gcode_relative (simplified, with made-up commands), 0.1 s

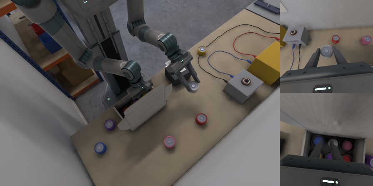R 463 -61 53, 34 0 -94, 0 -100 0, 34. L 567 163 147, 66 9 -74, 13 -99 0, 55. Base. Camera 818 -243 908, -45 19 -87, 60 79 -14

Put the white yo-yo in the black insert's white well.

T1 G91 G1 X-2.2 Y-5.8 Z14.9 A0.0 B-0.5 C-0.5 S74.3
T2 G91 G1 X-22.3 Y-3.6 Z1.4 A0.0 B0.0 C2.5 S49.5
